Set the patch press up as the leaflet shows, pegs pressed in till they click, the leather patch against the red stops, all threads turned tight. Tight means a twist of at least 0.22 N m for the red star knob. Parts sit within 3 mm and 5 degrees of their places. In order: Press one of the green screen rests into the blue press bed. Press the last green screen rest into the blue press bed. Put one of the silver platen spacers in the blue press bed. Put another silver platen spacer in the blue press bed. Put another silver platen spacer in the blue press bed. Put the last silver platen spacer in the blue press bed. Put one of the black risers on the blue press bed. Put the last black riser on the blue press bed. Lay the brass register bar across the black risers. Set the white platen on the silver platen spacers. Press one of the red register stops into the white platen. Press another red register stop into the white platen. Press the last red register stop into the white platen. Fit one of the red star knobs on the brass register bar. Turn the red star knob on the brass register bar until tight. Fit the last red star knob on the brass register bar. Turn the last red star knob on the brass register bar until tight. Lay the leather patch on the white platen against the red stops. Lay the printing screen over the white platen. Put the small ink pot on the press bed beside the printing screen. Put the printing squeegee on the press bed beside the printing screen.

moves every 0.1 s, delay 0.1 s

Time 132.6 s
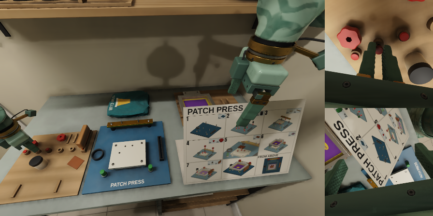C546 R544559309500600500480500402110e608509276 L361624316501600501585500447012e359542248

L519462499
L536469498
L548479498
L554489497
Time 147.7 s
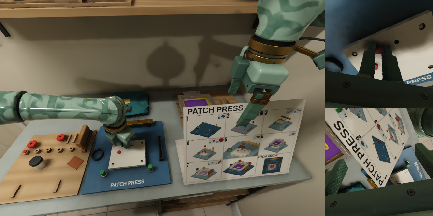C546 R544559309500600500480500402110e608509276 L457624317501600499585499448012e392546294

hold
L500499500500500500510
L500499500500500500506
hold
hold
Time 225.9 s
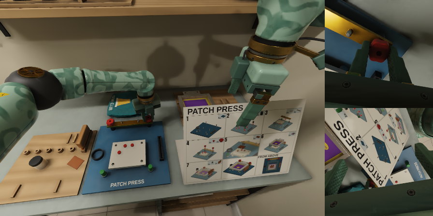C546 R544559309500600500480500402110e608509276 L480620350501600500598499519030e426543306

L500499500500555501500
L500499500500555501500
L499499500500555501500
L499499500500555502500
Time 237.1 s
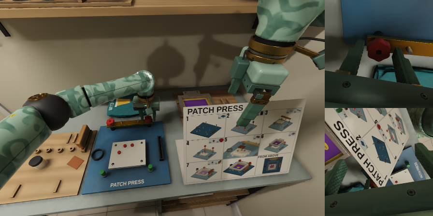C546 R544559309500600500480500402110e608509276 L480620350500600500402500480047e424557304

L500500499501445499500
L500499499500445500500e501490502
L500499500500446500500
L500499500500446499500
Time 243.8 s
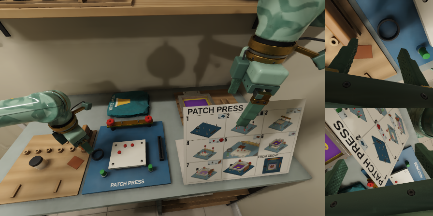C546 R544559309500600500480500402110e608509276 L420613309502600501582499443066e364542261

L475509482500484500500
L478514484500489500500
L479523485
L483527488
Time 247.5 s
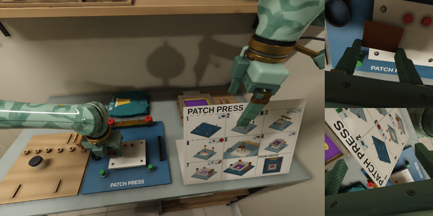C546 R544559309500600500480500402110e608509276 L453618304500600499600500506054e386544290

L523503502
L515504501500499499500
hold
hold
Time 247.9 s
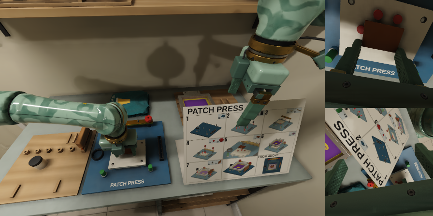C546 R544559309500600500480500402110e608509276 L462620305501600499599499511054e392545294

hold
hold
L500501499
L501503499
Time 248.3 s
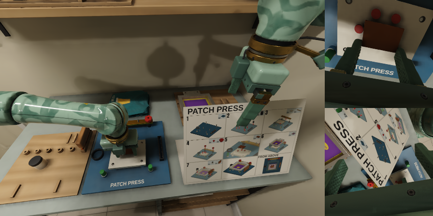C546 R544559309500600500480500402110e608509276 L462620305501600500599499511054e392545294

L501504498500500501500
L501504498
L500504499
L500505499500501500500
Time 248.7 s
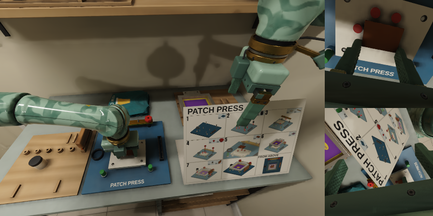C546 R544559309500600500480500402110e608509276 L462622305500600499599500511054e393546294

L500505499
L499504499
L499502500
L498501501
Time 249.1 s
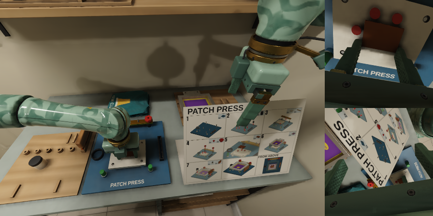C546 R544559309500600500480500402110e608509276 L462624305500600499600500510054e393547294

L498501502
L498500501
hold
L499499500
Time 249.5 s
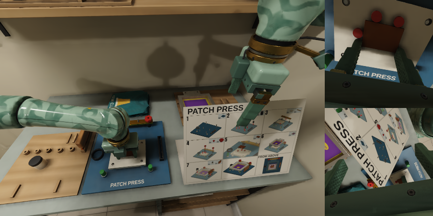C546 R544559309500600500480500402110e608509276 L461624305501600499600499510054e393548294

hold
L500500500
L500500500500500500510
L500500500500500500509
hold
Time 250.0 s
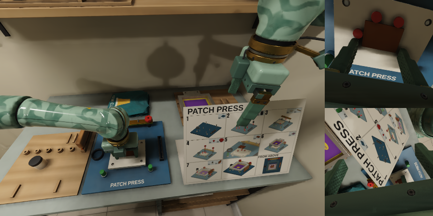C546 R544559309500600500480500402110e608509276 L461624305501600499599499510063e393548294

hold
L500498499
L500494499
L498489500
L487484503
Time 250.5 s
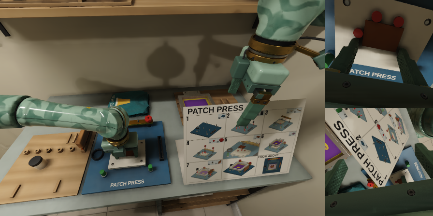C546 R544559309500600500480500402110e608509276 L461623305501600499600499510063e392546294

L474481507
L463480510
L457481511500500501500
L455482511
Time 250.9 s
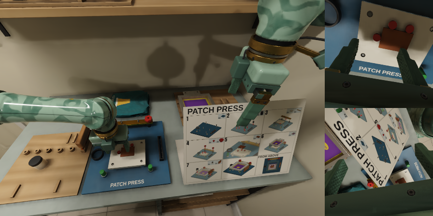C546 R544559309500600500480500402110e608509276 L449615309501600500600499510063e380541285

L455482511
L455483511
L455483512
L458483511
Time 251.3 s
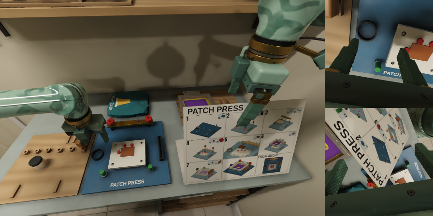C546 R544559309500600500480500402110e608509276 L430607314501600500600499510063e370538272

L463485510500500501500
L472489507
L481492505
L490496503
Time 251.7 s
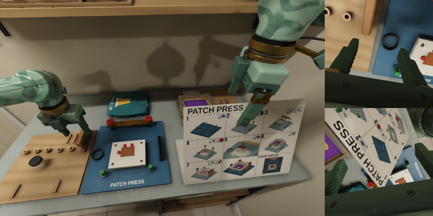C546 R544559309500600500480500402110e608509276 L415601318501600500600499510063e366537265

hold
L500500499
hold
B500500501
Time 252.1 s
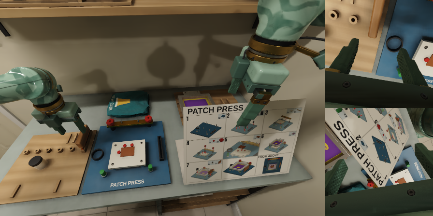C546 R544559309500600500480500402110e608509276 L414601319500600500600500510063e366537265

B500500508
B500500520
B501500535
B501500548
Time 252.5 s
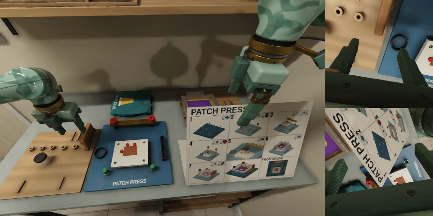C546 R544559309500600500480500402110e608509276 L414601319500600500600500510063e365537265

B501500559
B501500566
B501500571
B501500573
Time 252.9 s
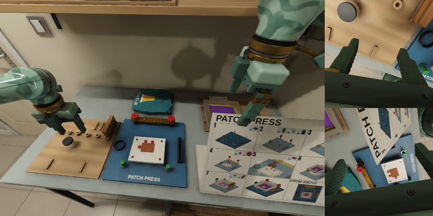C546 R544559309500600500480500402110e608509276 L414601319500600500600500510063e366537265

B501500572
B501501567
B501501559
B501500548
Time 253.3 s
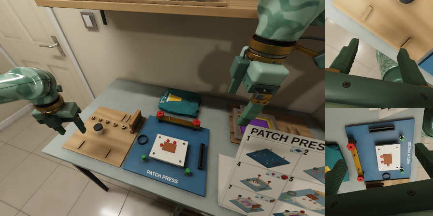C546 R544559309500600500480500402110e608509276 L414601319500600500600500510063e366537265

B500500536
B500500522
hold
hold
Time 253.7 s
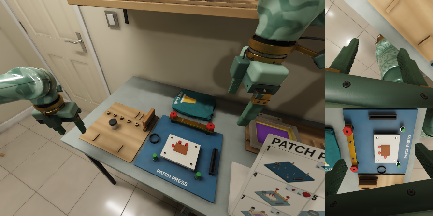C546 R544558309500600500480500402110e608509276 L414601319500600500600500510063e366537265

hold
hold
hold
R497510501500495500460
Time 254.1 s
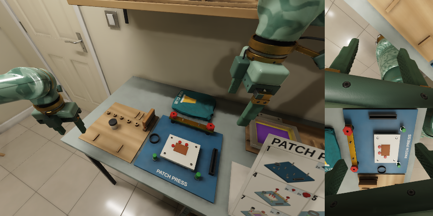C546 R544559309500600500480500402110e608509276 L414601319500600500600500510063e366537265

R494523503500490500460
R491535506500486500460
R490542508500484500460
R493546512500482500468
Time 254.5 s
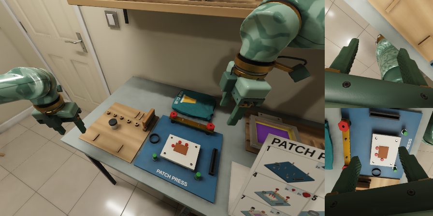C546 R540572311500600500499500400033e606515281 L414601319500600500600500510063e366537265

R498546517500481500500
R507543523500481501500
R517538528501481501500
R527532529501481500500
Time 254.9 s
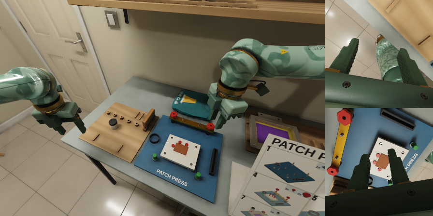C546 R543591321500600499528499404030e605524285 L414601319500600500600500510063e366537265

R535527528501481500500
R540522526500481500500
R544519523500482500500
R546518520501482500500
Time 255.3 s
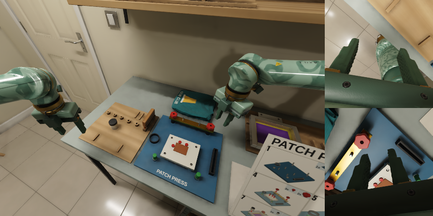C546 R560602332500600499554499416030e609529282 L414601319500600500600500510063e366537265

R548517517501481500500
R549516515501481500500
R550516513500481499500
R551517511500481499500
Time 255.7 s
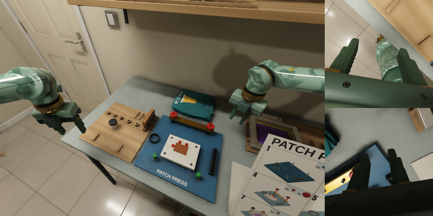C546 R581610339500600499575500434030e613532278 L414601319500600500600500510063e366537265

R550517510500481500500
R547517507501483500500
R541517505501487500500
R532515503500491499500
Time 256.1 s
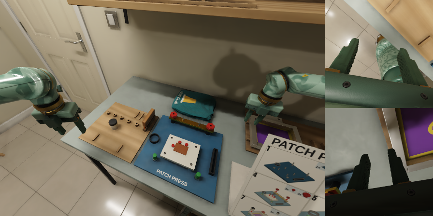C546 R601618342500600500589500454030e616537276 L414601319500600500600500510063e365537265

R522511502500495499500
R511505501
R503501500501499500500
hold
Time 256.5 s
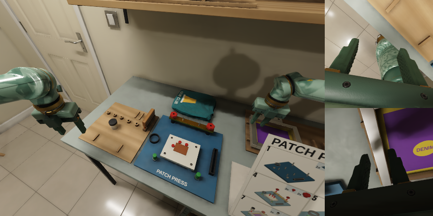C546 R607621343500600500591500459030e616539276 L414601319500600500600500510063e366537265

R499499500500500500500
R499499500
R500501500
R500509500
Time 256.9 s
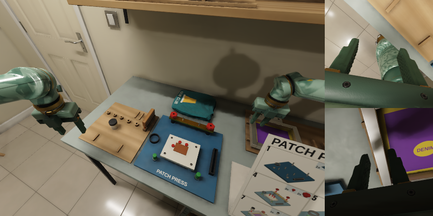C546 R607621343500600500591500459030e616539276 L414601319500600500600500510063e366537265

R499517500
R499518500501500500500
R499515500
R500510500
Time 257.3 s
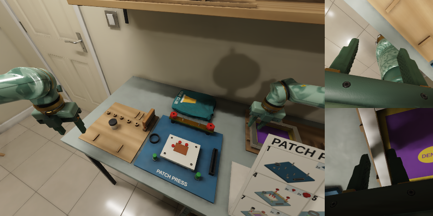C546 R607628343500600500591500459030e615543277 L414601319500600500600500510063e366537265

R500506500
hold
R500501499
R500500499500500500470
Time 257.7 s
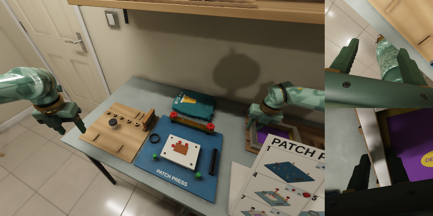C546 R607630343500600501591500459030e614544277 L414601319500600500600500510063e366537265

hold
hold
hold
R499497500
R494488500
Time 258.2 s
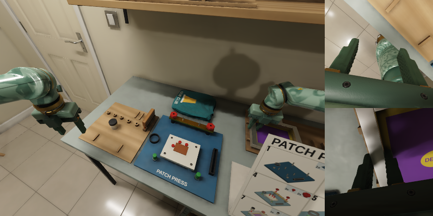C546 R607630343500600501591500459019e614544277 L414601319500600500600500510063e365537265

R488476500
R477467500
R466464501
R457468502499500499500
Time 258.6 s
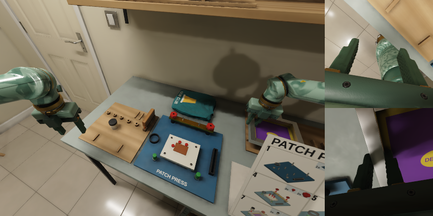C546 R597618343500600501591500459019e615537277 L414601319500600500600500510063e365537265

R452474503e485483515
R449479504
R449483505
R448486504
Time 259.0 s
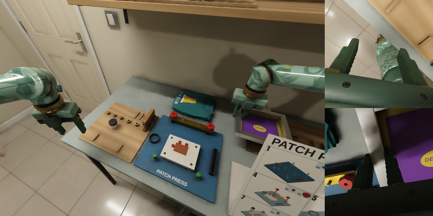C546 R576609345500600500591500458019e607532284 L414601319500600500600500510063e366537265

R447488504
R446490503
R446492501
R446495497
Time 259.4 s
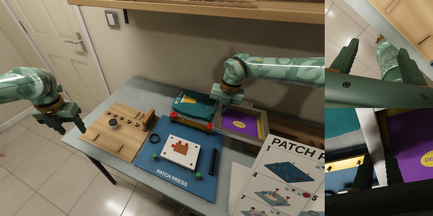C546 R552605347500600500591500458019e596530292 L414601319500600500600500510063e366537265

R447497493
R448499488
R450500482
R453502475
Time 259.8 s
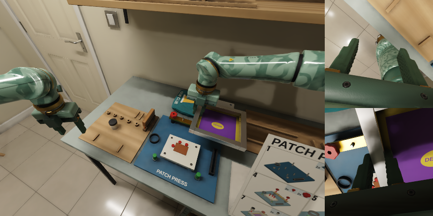C546 R529605342500600500591500458019e584530298 L414601319500600500600500510063e366537265

R457504469
R463507466
R470509466
R479510472
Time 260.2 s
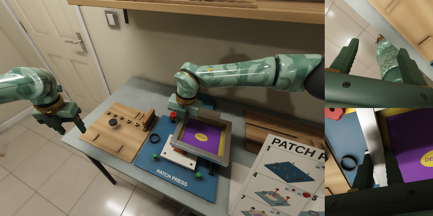C546 R513608329500600501591501459019e576531301 L414601319500600500600500510063e366537265

R488509480
R495505490
hold
hold
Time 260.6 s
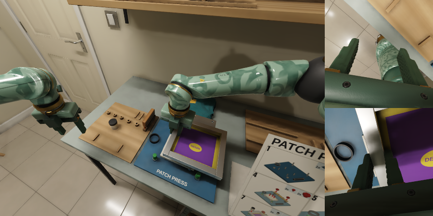C546 R509611324499600500591501459019e574533301 L414601319500600500600500510063e366537265

hold
R500499500
R497500501
R496501501499500498500
R495501501
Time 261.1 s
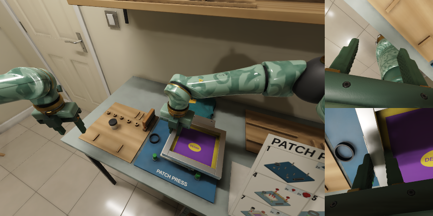C546 R508612324500600500591500459019e573534302 L414601319500600500600500510063e366537265

R495501501
R496501501
R496501502
R495500502
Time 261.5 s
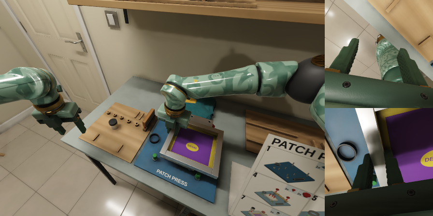C546 R506613325500600500591499459019e570534302 L414601319500600500600500510063e366537265

R495500501
R496501501
R496501502
R496501502
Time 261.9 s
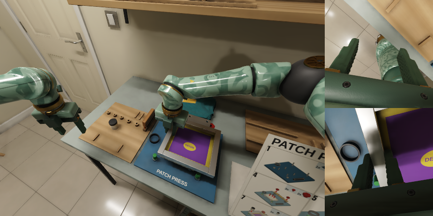C546 R504614326500600500591499459019e568535303 L414601319500600500600500510063e366537265

R495501501
R495501501
R496500501
R496500501
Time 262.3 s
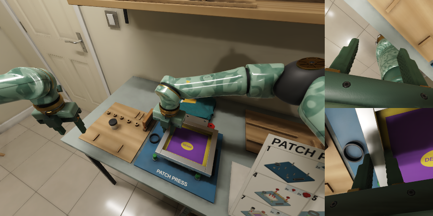C546 R502615327501600500591499459019e566536303 L414601319500600500600500510063e366537265

R495501502
R495501502
R496501501
R496501501
